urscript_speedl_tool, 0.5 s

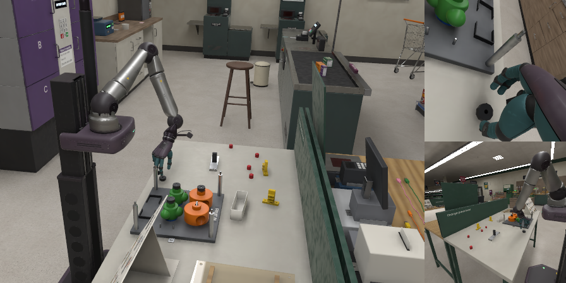R -195 904 1691, 0 100 0, -49 0 -87, 54, tips 15 12 124, 24 81 125, 6 81 125, -10 40 66, -21 39 59. Base. Camera 964, 1 40 91, 100 -4 0

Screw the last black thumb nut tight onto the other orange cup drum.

speedl(in_tool([-0.008, -0.001, 0.018, 0.01, -0.01, -0.02]), a=5)
rq_move(112)
set_thumb([0.000, 0.000, 0.000])
set_index([0.000, 0.000, 0.000])
set_middle([0.000, 0.000, 0.000])
set_ring([0.000, 0.000, 0.000])
set_little([0.000, 0.000, 0.000])
set_base([0.000, 0.000, 0.000])
